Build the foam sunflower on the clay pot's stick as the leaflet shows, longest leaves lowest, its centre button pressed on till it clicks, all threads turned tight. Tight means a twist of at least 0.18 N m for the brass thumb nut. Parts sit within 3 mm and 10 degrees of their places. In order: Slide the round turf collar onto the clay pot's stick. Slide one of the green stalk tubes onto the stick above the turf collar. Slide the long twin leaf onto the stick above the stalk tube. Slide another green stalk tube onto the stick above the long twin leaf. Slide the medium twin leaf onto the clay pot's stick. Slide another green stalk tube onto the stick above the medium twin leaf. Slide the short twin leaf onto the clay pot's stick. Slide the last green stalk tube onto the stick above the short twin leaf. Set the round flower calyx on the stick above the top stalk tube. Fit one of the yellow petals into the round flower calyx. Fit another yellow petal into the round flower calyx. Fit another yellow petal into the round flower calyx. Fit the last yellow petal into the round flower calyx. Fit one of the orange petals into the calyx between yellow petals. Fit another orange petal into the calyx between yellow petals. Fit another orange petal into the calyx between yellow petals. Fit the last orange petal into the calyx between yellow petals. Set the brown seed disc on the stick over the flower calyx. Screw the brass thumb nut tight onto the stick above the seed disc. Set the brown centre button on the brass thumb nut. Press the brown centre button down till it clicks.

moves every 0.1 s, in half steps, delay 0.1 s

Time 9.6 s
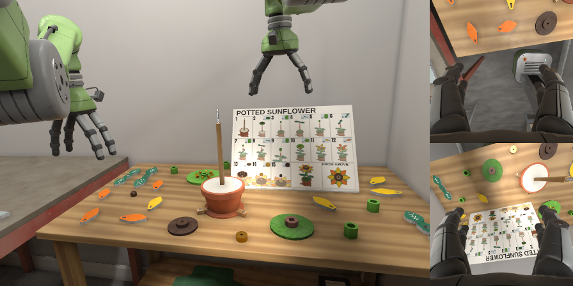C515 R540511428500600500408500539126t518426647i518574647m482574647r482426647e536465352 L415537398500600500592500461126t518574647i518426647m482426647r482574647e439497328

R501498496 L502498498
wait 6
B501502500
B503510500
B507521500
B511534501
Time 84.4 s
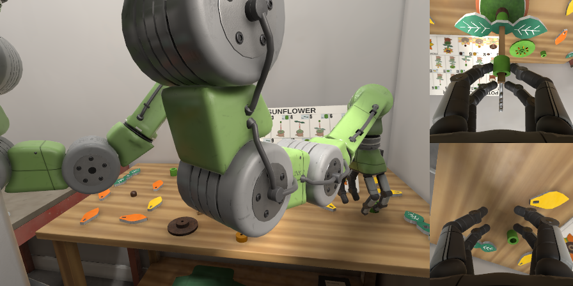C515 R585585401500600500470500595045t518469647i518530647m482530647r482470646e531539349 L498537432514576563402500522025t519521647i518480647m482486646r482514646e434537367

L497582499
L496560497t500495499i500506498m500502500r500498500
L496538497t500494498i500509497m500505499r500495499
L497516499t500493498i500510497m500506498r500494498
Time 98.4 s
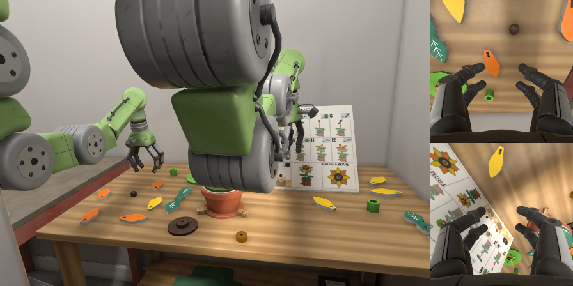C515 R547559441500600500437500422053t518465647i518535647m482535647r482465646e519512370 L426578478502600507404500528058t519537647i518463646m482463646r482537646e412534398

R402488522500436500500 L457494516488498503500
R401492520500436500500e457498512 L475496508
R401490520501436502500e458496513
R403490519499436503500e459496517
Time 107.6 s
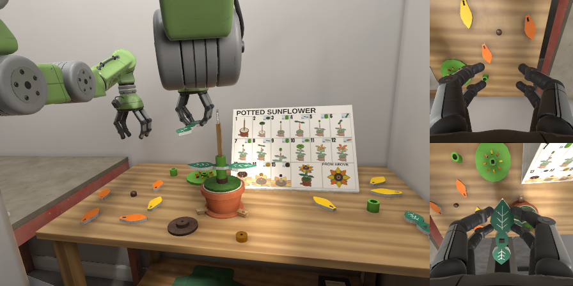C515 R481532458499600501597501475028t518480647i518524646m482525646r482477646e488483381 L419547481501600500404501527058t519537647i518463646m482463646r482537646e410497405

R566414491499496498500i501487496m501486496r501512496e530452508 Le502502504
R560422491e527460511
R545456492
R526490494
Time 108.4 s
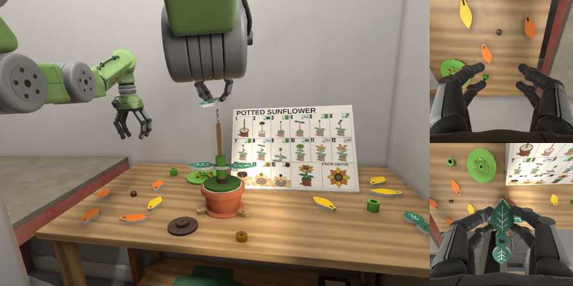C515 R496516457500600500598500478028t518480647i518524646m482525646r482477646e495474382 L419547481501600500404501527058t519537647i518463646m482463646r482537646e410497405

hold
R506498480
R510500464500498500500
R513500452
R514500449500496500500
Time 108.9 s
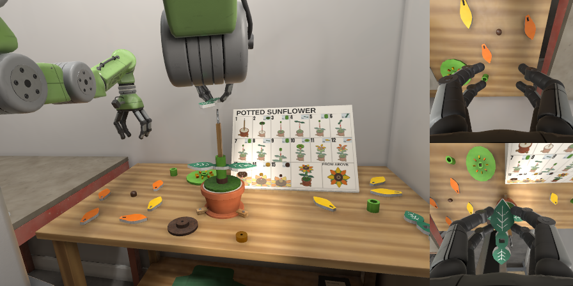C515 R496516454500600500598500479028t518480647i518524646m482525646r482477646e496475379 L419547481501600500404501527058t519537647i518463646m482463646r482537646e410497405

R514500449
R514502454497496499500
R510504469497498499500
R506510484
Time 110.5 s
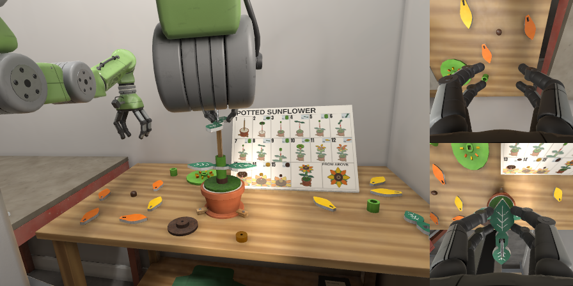C515 R500530443501600500598499481028t518480647i518524646m482525646r482477646e497487368 L419547481501600500404501527058t519537647i518463646m482463646r482537646e410497405

R501534497
R500550496
R501558497
R501564497
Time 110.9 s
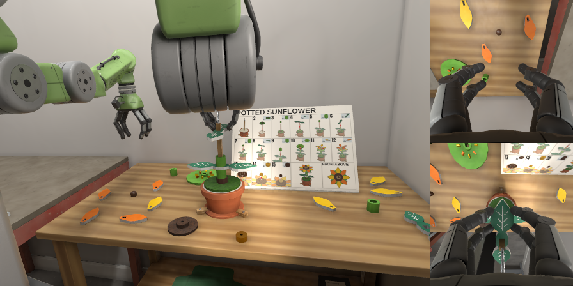C515 R500538443501600499598499481028t518480647i518524646m482525646r482477646e497491367 L419547481501600500404501527058t519537647i518463646m482463646r482537646e410497405

R500564496
R500552496
R500540496
R501528497
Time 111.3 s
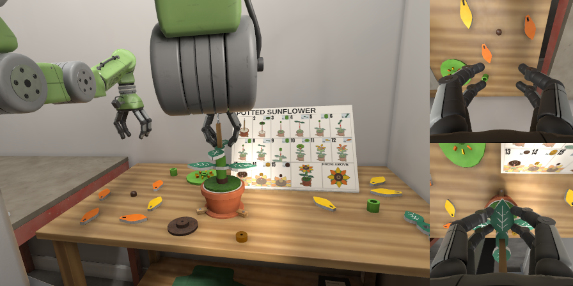C515 R500550443501600499598499481028t518480647i518524646m482525646r482477646e497498366 L419547481501600500404501527058t519537647i518463646m482463646r482537646e410497405

R501518497
R501508497
hold
hold
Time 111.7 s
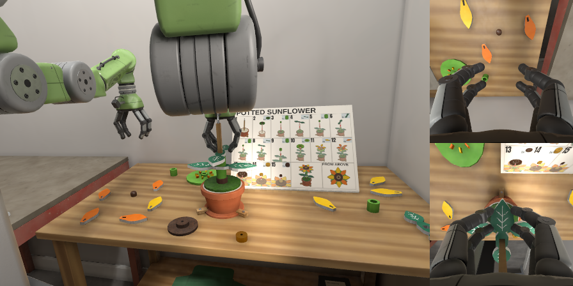C515 R500553443501600499598499481028t518480647i518524646m482525646r482477646e497501366 L419547481501600500404501527058t519537647i518463646m482463646r482537646e410497405

Rt500507497i500490497m500489497r500509497 L510510506508498498500t500497500i500503500m500503500r500497500
Rt500502499i500497499m500496499r500503499 L521524517516494497500t500495500i500505500m500505500r500495500
Rt500499500i500501500m500501500r500499500 L532536525522490496500
Rt500499500i500501500m500501500r500499500 L537542531526488494500t500496500i500505500m500505500r500496500
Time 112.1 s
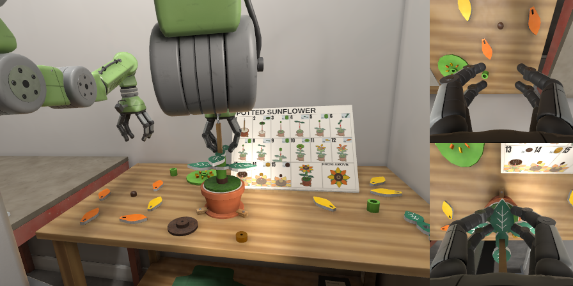C515 R500553443501600499598499481029t518479647i518524646m482526647r482477646e497501366 L422550484502600507403500524051t519533647i518466646m482466646r482534646e411500404

Rt500498500i500502500m500502500r500498500 L540544532528488493500t500496499i500505499m500505499r500495499
Rt500498500i500502500m500502500r500498500 L537542531529488495500t500499500i500502500m500501500r500498500
Rt500493500i500506500m500505500r500494500 L535542528529488495500t500497500i500504500m500503500r500496500
R501494497t500488500i500511500m500510500r500489500 L535542528529488495500t500501501i500499501m500499501r500501501
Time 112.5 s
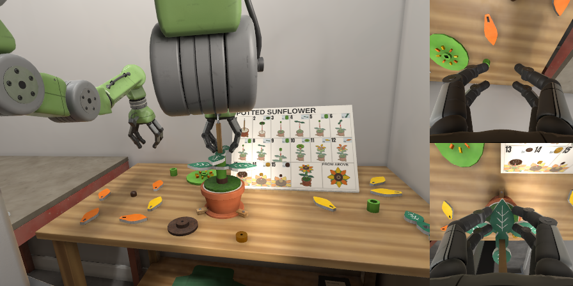C515 R500553443501600499598499481035t518476647i518527647m482528647r482474646e497501366 L429559492504597525401500516044t519530646i518470646m482470646r482530646e413508401

R500476500i500508500m500508500r500492500 L536542529530488497500
R504454503i500504500m500503500 L536542529528488498500
R516432515500504500500 L536542529528488498500
R536428520500510500500 L538542529528488498500
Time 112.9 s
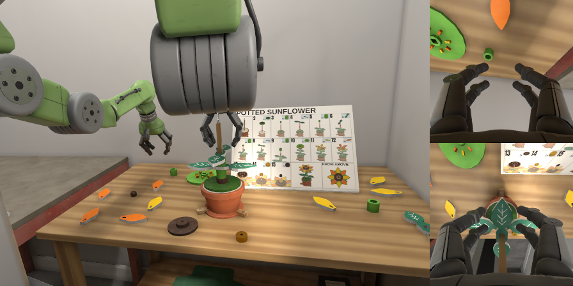C515 R500547443501600500598499481054t518465647i518535647m482536647r482466646e497498367 L436568499503591542400500507045t519531647i518470647m482469647r482530647e415515397

R567456497500522500500 L539542530530488499500
R594494460500534500500 L539540530530490499500
R610518437500540500500 L533534524527490501500
R612518434500540500500 L526526517521492501500
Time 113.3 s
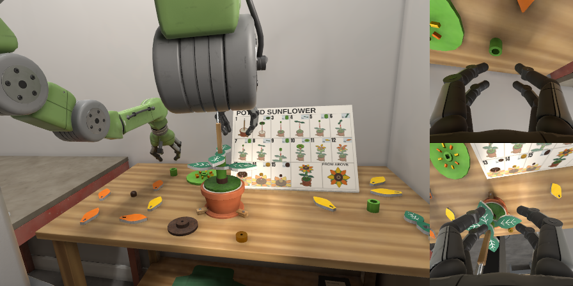C515 R515541441500600500593500464054t518465647i518535647m482535647r482466646e502494367 L443577506500581559400500500045t519531647i518469647m482469647r482531647e418519396

R611520434500540500500 L515514508
R607520436500540500500 L505506502506498499500
R608522438498540501500 L500500500
R608520438497540499500
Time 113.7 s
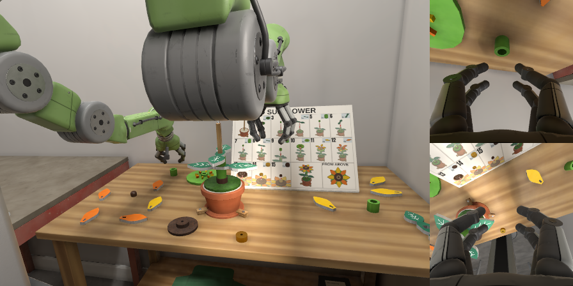C515 R537545428499600501579501439054t518465647i518535647m482535647r482466646e510499358 L446580508497577564400499496045t519531647i518469647m482469647r482531647e421520396

R608520438499540498500
R609520435499540498500
R609520435500540500500
R605518437500540500500
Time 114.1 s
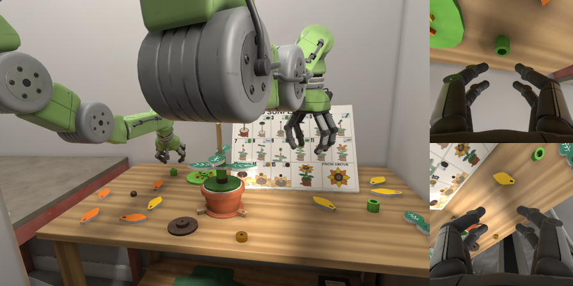C515 R560549415499600500559501419054t518465647i518535647m482535647r482466646e518502352 L446580508497576565400499496045t519531647i518469647m482469647r482531647e421520396

R602518440499538498500
R593516445499534498500
R574512456499528498500
R551508467499520498500
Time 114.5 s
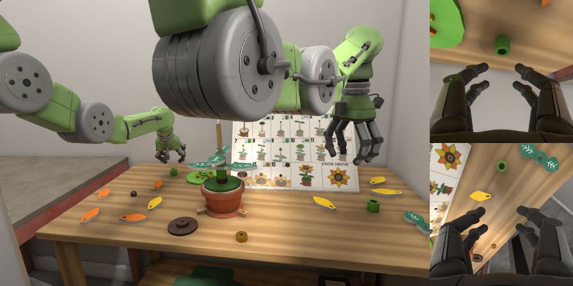C515 R580553404499600500536501407054t518465647i518535647m482535647r482466646e527504349 L446580508497576565400499496045t519531647i518469647m482469647r482531647e421520396

R524502484501510497500
R506498495
hold
hold
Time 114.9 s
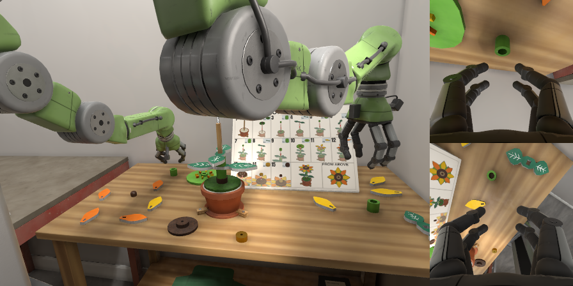C515 R586554401499600501529501404054t518465647i518535647m482535647r482466646e531504348 L446580508497576565400499496045t519531647i518469647m482469647r482531647e421520396

hold
hold
R497500499
R496498500 L497498499
hold
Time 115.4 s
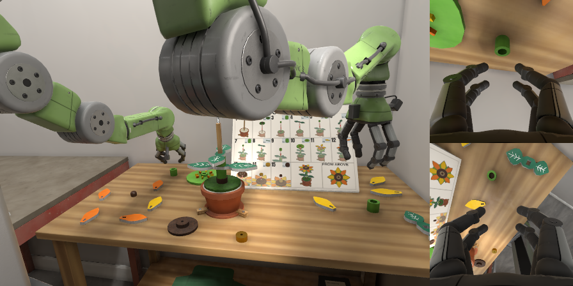C515 R585554401500600500529501404054t518465647i518535647m482535647r482466646e530504348 L446580508497576565400499496045t519531647i518469647m482469647r482531647e421520396

hold
hold
L498512496
L498528496
L496538497
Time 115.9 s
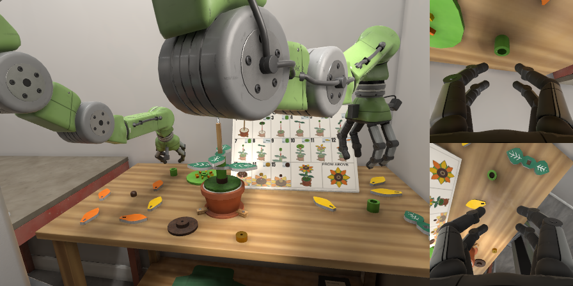C515 R585554401500600501530501404054t518465647i518535647m482535647r482466646e530504348 L446580508497576565400499496045t519531647i518469647m482469647r482531647e421520396

L497540499499500498500
L497538499
L499532498
L499516498
